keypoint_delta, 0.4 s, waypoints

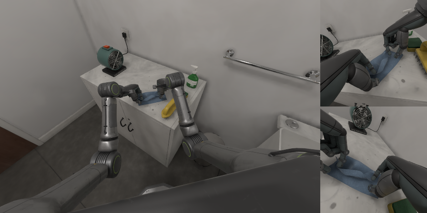R -2 579 583, -13 99 2, -26 -5 96, 5, tips 18 39 148, 19 72 150, 7 52 88, -12 48 79, -25 46 71. L -126 573 531, 35 94 2, -17 8 -98, 6, tips 18 -38 148, 19 -73 149, 8 -51 88, -12 -48 79, -26 -47 71. Camera 611, 0 77 64, 100 0 0

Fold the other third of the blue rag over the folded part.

R517498498520499474517504482t500500500i500500500m500500500r500500500l500500500 L492468490489503488493504496t500500500i500500500m500500499r500500500l501500499
